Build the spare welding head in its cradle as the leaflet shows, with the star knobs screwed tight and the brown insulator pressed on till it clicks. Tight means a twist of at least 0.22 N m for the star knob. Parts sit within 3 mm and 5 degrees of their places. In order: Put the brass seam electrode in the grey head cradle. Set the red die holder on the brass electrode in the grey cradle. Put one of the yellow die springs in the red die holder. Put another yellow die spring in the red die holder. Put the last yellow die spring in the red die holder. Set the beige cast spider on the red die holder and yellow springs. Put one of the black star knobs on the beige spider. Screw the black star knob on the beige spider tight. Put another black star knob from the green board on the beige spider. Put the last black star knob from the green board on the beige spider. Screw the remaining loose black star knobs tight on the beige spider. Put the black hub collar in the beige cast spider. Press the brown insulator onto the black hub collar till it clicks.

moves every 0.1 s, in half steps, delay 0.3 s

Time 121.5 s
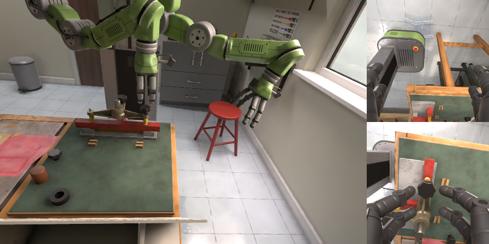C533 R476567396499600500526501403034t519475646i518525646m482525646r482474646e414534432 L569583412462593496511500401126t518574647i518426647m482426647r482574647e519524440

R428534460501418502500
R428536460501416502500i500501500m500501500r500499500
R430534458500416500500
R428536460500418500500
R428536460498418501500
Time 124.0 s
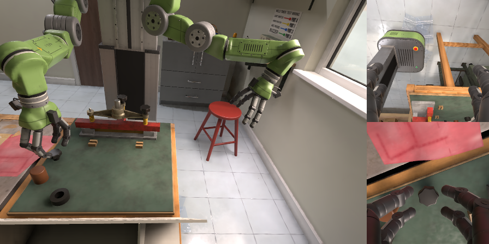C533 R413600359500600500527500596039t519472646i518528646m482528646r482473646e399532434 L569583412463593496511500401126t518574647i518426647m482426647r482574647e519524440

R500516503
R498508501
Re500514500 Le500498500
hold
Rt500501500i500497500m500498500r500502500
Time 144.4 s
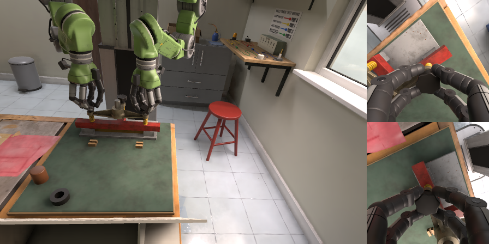C533 R429582394500600500541500591011t519487645i518514645m482513645r482487644e389545454 L477582398500600500577500436008t519512645i518487645m482486646r482515646e504539467

R500496500499616498500e500498500 L499498498499616498500e502504499
R498496501499616498500e500500500 L499498498500616500500
R498496501499616498500e502502499 L498498501500616500500e501484502
R500496500499616498500 L498498501500616500500e501494502
R500496500500616500500t499519490i500472485m500474486e500498500 L498498501500616500500e502502499
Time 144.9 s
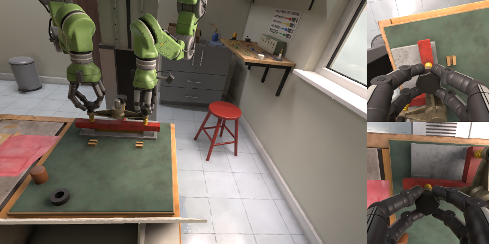C533 R429582394500600500600500504011t519487645i518514645m482513645r482487644e389545454 L477582398500600500477500403008t519512645i518487645m482486646r482515646e504540467

R498496501502616499500t499515493i500479489m500480490r500519491 L498498501499616498500t499494498i500513495m500515494r500485494e500500500
R501496502499616498500t500505498i500492497m500493497r500507497e500496503 L498498501500616500500t500498499i500505498m500505498r500495498e501500502
R501496502499608498500t500499500i500501500m500501500r500499500 L500498503500608500500t500501500i500499500m500499500r500501500
R501498502500566500500t500499500i500501500m500501500 L500498503500566500500t500501500i500499500r500501500
R501498502500522500500t500499500i500502500m500501500r500499500 L500498503500522500500t500502500i500499500m500498500r500501500
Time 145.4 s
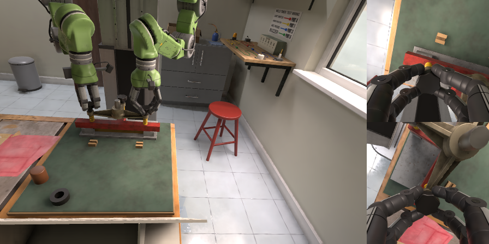C533 R429582394500600500548500412011t519486645i518513644m482512644r482487644e389546454 L477582397501600500403500477008t519512645i518487646m482486646r482515646e504539467

Rt500499500i500502500m500502500r500499500 Lt500503500i500499500m500498500r500502500
Rt499495500i500506500m500507500r500494500 Lt499507501i500494500m500495500r500505500
Rt499492501i500508501m500510501r500491501 Lt499511501i500490500m500491500r500508500
Rt499492501m500510501r500489502 L501500502500500500500i500489500m500493500r500506500
Rt500496501i500504501m500505501r500492502 L501500502t500504500i500494500m500496500
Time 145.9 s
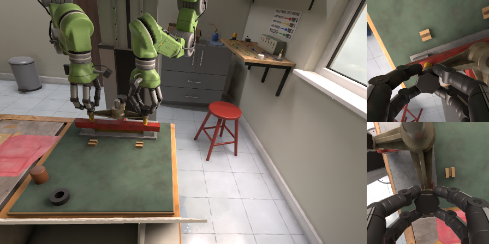C533 R429582394500600500498500400017t520483645i518516645m482515645r482485645e389546454 L477581397501600499404501529014t519515645i518484646m482483646r482518646e504537467

R500500500500492500500r500497501 L501500502500492500500t500501500i500499500
R500500500500452500500r500501500 L500500500500452500500
R498500501500408500500 L500500500500408500500
R498500501498388501500 L498498501500388500500
R501500502498384501500 L498498501500386500500
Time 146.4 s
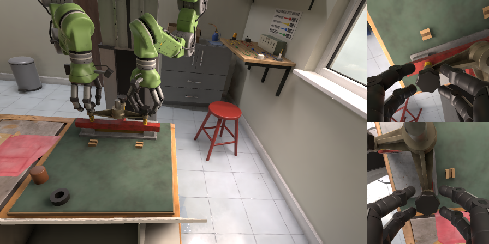C533 R429581394500600500501500400033t519475646i518524646m482525646r482474647e389546454 L477582398500600500404501526035t518525646i518474646m482475646r482525646e504537467

R501498502500384500500 L500500500500386500500
R500498500500384500500 L500500500500384500500
R500500500500384500500e498490504 L500500500500384500500e499512496
R500500500500384500500 L500500500500384500500
R500500500498386501500e498494501 L500500500500386500500e500500500
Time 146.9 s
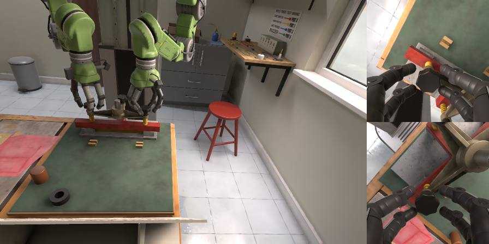C533 R429581394500600500585500447033t519475647i518524646m482525646r482475647e388541455 L477582398500600500426500433034t518525646i518475646m482475646r482525646e504543466

R498500501498386501500e498502501 L500500500500386500500e501494502
R500498500498384501500e500506500 L498500501500386500500e501496502
R500498500500384500500 L500500500500386500500
R501500502501384502500 L500498500498386501500
R498500501500386503500e498494501 L500500500498384501500
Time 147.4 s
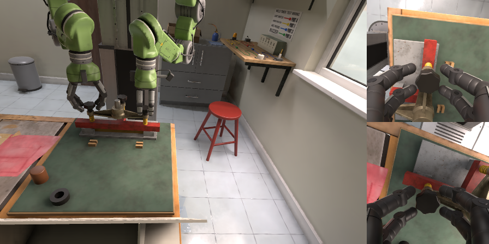C533 R429581394500600499586500552033t519475647i518524646m482525646r482475647e388539456 L477582398500600500526500403034t518525646i518475646m482475646r482525646e503545465

R500500500498386501500e500506500 L500500500501386502500
R501500502500384500500e500504500 L500500500501386502500
R500498500500384500500e498498501 L500500503500386500500
R500500500500384500500e498498501 L500500503500386500500
R500500500500384500500e500502500 L500500500500386500500
